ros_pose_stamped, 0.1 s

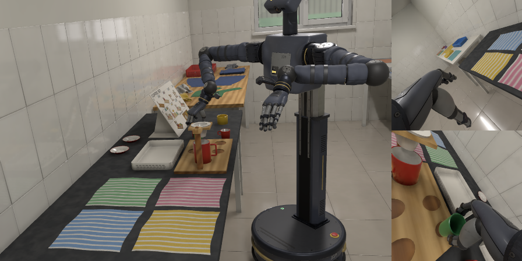R 436 -302 110, 0 0 -100, 99 -11 0, 47, tips 15 16 124, 24 78 125, 6 77 125, -10 43 56, -22 42 51. L 551 357 283, 24 10 -97, -88 -39 -26, 96, tips 15 12 123, 21 -104 125, 4 -106 126, -13 -106 122, -28 -104 102. Base. Camera 1462 1301 706, -51 -80 -31, -83 56 -8
right_pose: {position: {x: 0.4359, y: -0.3022, z: 0.1100}, orientation: {x: -0.745, y: -0.667, z: 0.001, w: 0.002}}
right_gripper: {position: 0.0467}
right_thumb: {thumb_x: 0.0151, thumb_y: 0.0157, thumb_z: 0.1241}
right_index: {index_x: 0.0238, index_y: 0.0777, index_z: 0.1254}
right_middle: {middle_x: 0.0064, middle_y: 0.0772, middle_z: 0.1251}
right_ring: {ring_x: -0.0100, ring_y: 0.0430, ring_z: 0.0556}
right_little: {little_x: -0.0221, little_y: 0.0420, little_z: 0.0508}
left_pose: {position: {x: 0.5514, y: 0.3575, z: 0.2832}, orientation: {x: -0.831, y: 0.540, z: -0.073, w: 0.108}}
left_gripper: {position: 0.0960}
left_thumb: {thumb_x: 0.0147, thumb_y: 0.0121, thumb_z: 0.1230}
left_index: {index_x: 0.0207, index_y: -0.1041, index_z: 0.1247}
left_middle: {middle_x: 0.0039, middle_y: -0.1063, middle_z: 0.1255}
left_ring: {ring_x: -0.0127, ring_y: -0.1064, ring_z: 0.1219}
left_little: {little_x: -0.0280, little_y: -0.1041, little_z: 0.1024}
base: {forward: 0.0000, left: 0.0000, turn_left: 0.000}

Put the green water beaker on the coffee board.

right_pose: {position: {x: 0.4365, y: -0.3012, z: 0.1034}, orientation: {x: -0.745, y: -0.667, z: 0.000, w: 0.002}}
right_gripper: {position: 0.0322}
right_thumb: {thumb_x: 0.0158, thumb_y: 0.0326, thumb_z: 0.1211}
right_index: {index_x: 0.0235, index_y: 0.0705, index_z: 0.1244}
right_middle: {middle_x: 0.0062, middle_y: 0.0696, middle_z: 0.1232}
right_ring: {ring_x: -0.0103, ring_y: 0.0424, ring_z: 0.0557}
right_little: {little_x: -0.0217, little_y: 0.0420, little_z: 0.0509}
left_pose: {position: {x: 0.5512, y: 0.3576, z: 0.2833}, orientation: {x: -0.831, y: 0.540, z: -0.073, w: 0.108}}
left_gripper: {position: 0.0955}
left_thumb: {thumb_x: 0.0146, thumb_y: 0.0123, thumb_z: 0.1233}
left_index: {index_x: 0.0207, index_y: -0.1057, index_z: 0.1245}
left_middle: {middle_x: 0.0039, middle_y: -0.1065, middle_z: 0.1255}
left_ring: {ring_x: -0.0126, ring_y: -0.1058, ring_z: 0.1220}
left_little: {little_x: -0.0284, little_y: -0.1047, little_z: 0.1016}
base: {forward: 0.0000, left: 0.0000, turn_left: 0.001}
